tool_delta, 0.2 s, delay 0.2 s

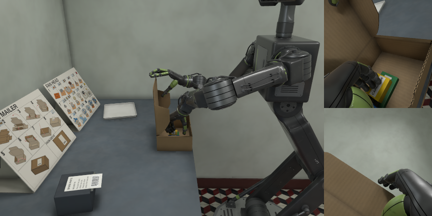R -27 344 1196, -88 44 -19, -43 -90 -10, 96, tips 15 -12 123, 21 104 125, 4 107 125, -13 107 121, -28 104 102. L 71 551 1113, 14 98 12, 77 -4 -64, 50, tips 15 -14 124, 21 -79 125, 4 -79 125, -12 -80 122, -27 -81 109. Base. Camera 605, -1 36 93, 100 2 0

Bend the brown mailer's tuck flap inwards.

R498500504499500501499t500500500i500501499m500500500r500501500l499501499 L497508521493502498507t500499500i500500500m500487504r499498500l500500500 B500500500
